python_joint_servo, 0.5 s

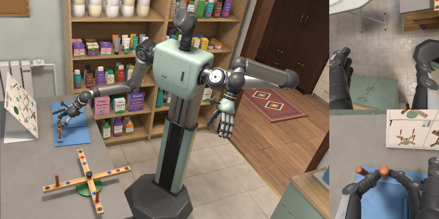R joints -17 18 28 104 -22 -48 125, 486 -545 945, 63 -32 -71, -45 -89 1, 10, tips 0 -14 144, 23 90 139, 0 14 146, -23 90 140. L joints 39 111 2 144 -84 24 -168, 360 391 1350, 42 3 -91, -59 -75 -29, 126, tips 0 76 145, 23 -74 147, 0 -74 147, -23 -74 147. Torso joints 916. Base. Camera 1455 697 2151, -73 -39 -56, -55 82 14
right.servo_j([-0.298, 0.314, 0.489, 1.823, -0.379, -0.839, 2.186])
right.gripper.move(0.010)
right.move_thumb(0.000, -0.014, 0.144)
right.move_index(0.023, 0.090, 0.139)
right.move_middle(0.000, 0.014, 0.146)
right.move_ring(-0.023, 0.090, 0.140)
left.servo_j([0.678, 1.934, 0.036, 2.509, -1.465, 0.422, -2.938])
left.gripper.move(0.126)
left.move_thumb(0.000, 0.076, 0.145)
left.move_index(0.023, -0.074, 0.147)
left.move_middle(0.000, -0.074, 0.147)
left.move_ring(-0.023, -0.074, 0.147)
torso.move(0.916)
base.move(0.000, 0.000, 0.000)

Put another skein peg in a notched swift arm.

right.servo_j([-0.315, 0.277, 0.424, 2.143, -0.586, -1.176, 2.281])
right.gripper.move(0.000)
right.move_thumb(0.000, 0.000, 0.138)
right.move_index(0.023, 0.082, 0.144)
right.move_middle(0.000, -0.009, 0.135)
right.move_ring(-0.023, 0.082, 0.143)
left.servo_j([0.680, 1.931, 0.033, 2.511, -1.466, 0.419, -2.937])
torso.move(0.917)
